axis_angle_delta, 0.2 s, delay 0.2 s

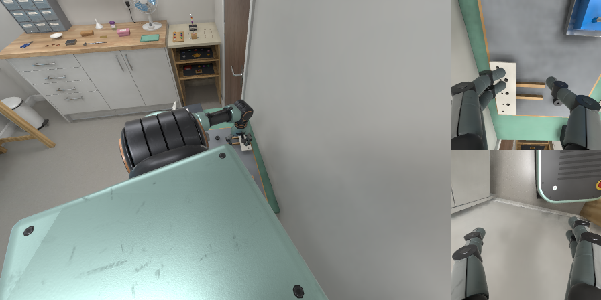R 184 -265 628, 3 -4 -100, 2 100 -4, 126, tips 0 -75 146, 12 74 147, -12 74 147. L 390 556 954, 2 5 -100, -95 30 0, 63, tips 0 41 145, 12 -39 146, -12 -40 147. Base. Head 65 54. Camera 83 68 1682, 25 53 -81, 90 -43 0

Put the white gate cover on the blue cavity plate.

right position: 0.0 0.0 0.0
left position: 6.6 5.4 -1.8; rotation: 0.90 -0.44 -0.01 1.8; gripper: 6.4; thumb: 0.0 0.0 0.0; index: 0.0 0.0 0.0
base: 0.0 0.0 0.0
